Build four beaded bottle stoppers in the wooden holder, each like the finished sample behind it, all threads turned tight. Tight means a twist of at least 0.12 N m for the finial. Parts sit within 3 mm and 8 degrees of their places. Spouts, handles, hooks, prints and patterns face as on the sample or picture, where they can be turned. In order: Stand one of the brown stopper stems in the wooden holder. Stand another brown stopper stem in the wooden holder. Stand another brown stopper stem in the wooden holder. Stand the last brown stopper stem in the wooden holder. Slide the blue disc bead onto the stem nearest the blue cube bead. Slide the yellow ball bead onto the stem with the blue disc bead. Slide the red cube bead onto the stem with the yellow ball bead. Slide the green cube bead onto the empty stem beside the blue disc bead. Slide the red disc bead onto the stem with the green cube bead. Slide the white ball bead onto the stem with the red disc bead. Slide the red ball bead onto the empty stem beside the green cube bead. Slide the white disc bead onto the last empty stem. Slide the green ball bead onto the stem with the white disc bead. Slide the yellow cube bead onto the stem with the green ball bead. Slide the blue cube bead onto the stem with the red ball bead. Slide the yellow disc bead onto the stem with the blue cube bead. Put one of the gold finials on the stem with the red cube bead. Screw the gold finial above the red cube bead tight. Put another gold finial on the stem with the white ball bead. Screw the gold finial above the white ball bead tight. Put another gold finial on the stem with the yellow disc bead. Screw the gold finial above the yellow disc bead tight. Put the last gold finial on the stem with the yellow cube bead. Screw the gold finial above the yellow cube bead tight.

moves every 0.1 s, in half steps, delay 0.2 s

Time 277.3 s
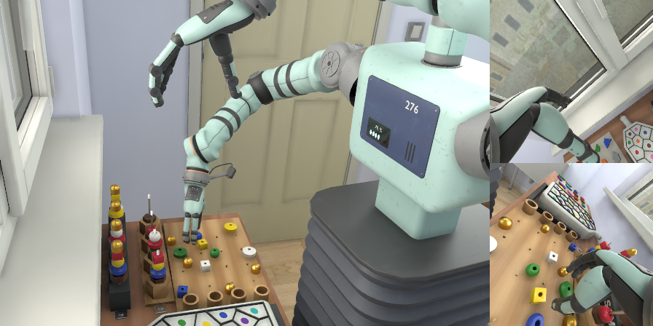C526 R484660471500600501483501402047t512510605i520569605m505569605e520591552 L488543382500600500593500537081t513510603i518411604m503410605e565509339

R599498499
R595498498
R576498497
R549498497500500500500
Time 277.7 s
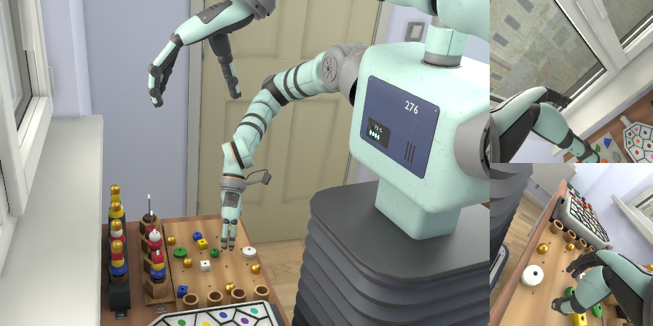C526 R506661471500600501483501402047t512510605i520569605m505569605e531594558 L488543382500600500593500537081t513510603i518411604m503410605e565509339

R525498499
R510498499
hold
hold
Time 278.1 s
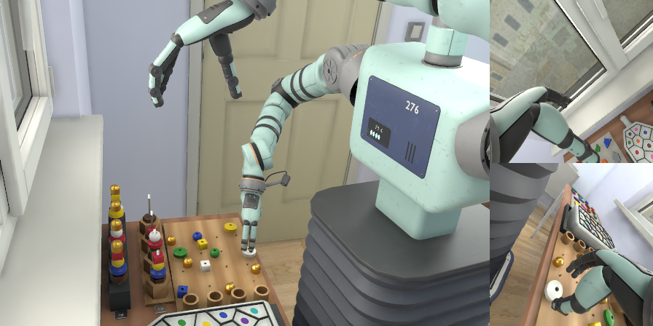C526 R515661470500600500483500402047t512510605i520569605m505569605e538596560 L488543382500600500593500537081t513510603i518411604m503410605e565509339

hold
R502508501t500503500i500499500m500499500
R502520501t501507500i499497500m500497500
R502526499t500502500i500499500m500499500
R500526500i500499500m500499500
